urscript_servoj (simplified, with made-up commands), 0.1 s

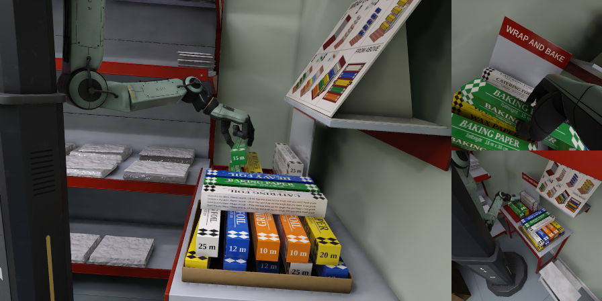R joints 8 -11 107 -39 -56 62, 528 -167 959, 30 -15 -94, 50 -81 29, 25, tips 19 24 148, 20 84 150, 8 54 76, -14 52 67. Torso joints 827. Base. Camera -382 -790 1210, 77 59 -25, 62 -78 7
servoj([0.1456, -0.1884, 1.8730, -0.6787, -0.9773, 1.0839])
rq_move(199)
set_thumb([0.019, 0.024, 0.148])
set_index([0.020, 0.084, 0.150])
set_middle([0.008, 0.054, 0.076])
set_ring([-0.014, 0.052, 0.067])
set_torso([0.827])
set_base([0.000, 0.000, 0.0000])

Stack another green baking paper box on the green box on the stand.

servoj([0.0969, -0.1754, 1.7557, -0.7131, -0.8447, 1.1467])
rq_move(233)
set_thumb([0.021, 0.040, 0.145])
set_index([0.022, 0.068, 0.146])
set_base([0.000, 0.000, -0.0003])
